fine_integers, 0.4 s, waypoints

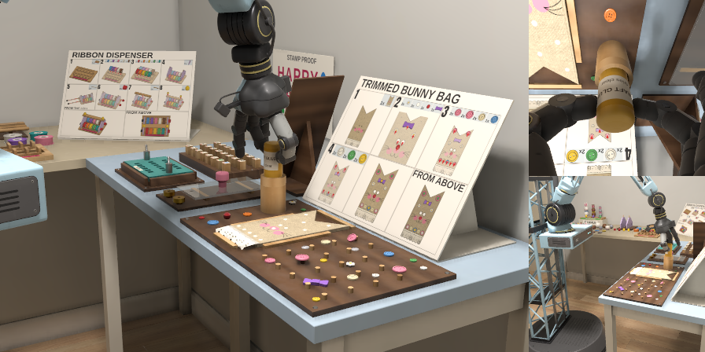R 703 -8 113, 28 3 -96, 19 98 8, 32, tips 0 -31 158, 30 95 177, 0 24 160, -30 95 177. Base. Camera -202 -1001 426, 64 72 -26, 75 -66 0
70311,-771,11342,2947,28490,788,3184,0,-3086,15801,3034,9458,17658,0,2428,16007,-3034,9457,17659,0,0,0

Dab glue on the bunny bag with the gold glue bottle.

70314,-751,10930,2953,28480,790,1736,0,-2356,15561,3034,9428,17672,0,1224,15512,-3034,9428,17672,-19,-1,1
